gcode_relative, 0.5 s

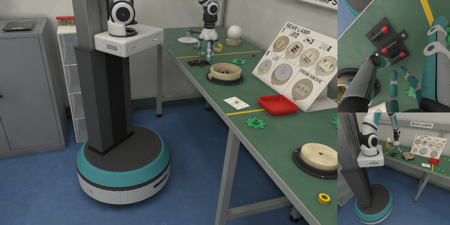R 372 336 855, 0 0 -100, 64 77 0, 23, tips 0 -20 147, 109 -35 133, 11 16 147, -11 15 147, -109 -35 133. Base. Camera 1064 -1061 1387, -48 71 -51, 82 57 2

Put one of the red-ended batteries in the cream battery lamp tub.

G91 G1 X-9.1 Y9.5 Z-37.1 A-0.2 B-0.4 C0.0 S22.3
